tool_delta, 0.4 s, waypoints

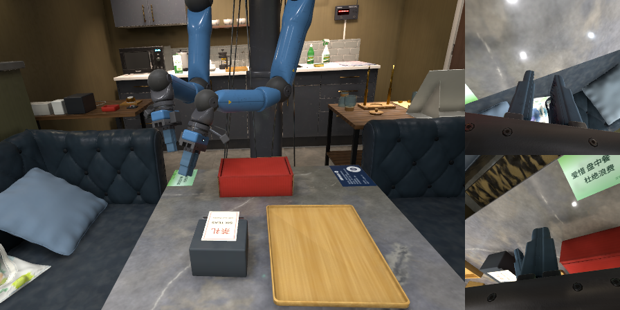R -216 322 888, 12 94 -33, 41 25 88, 0. L -161 367 798, -33 88 -35, -26 -44 -86, 24. Base. Camera 1226, -2 37 93, 100 5 0

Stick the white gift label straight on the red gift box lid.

R500500500 L580545518457525495500
